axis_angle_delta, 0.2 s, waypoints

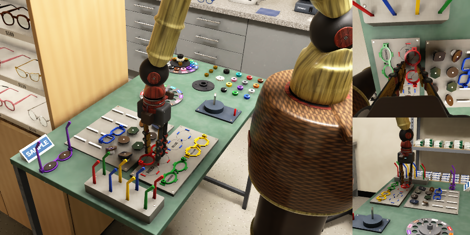R 504 61 48, 0 0 -100, 91 -42 0, 34. Base. Camera 378 920 754, 6 -83 -55, -100 -9 3

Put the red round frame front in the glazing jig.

position: -1.2 1.5 -0.5; rotation: 0.80 0.60 -0.03 0.6; gripper: 3.0
base: 0.0 0.0 0.0
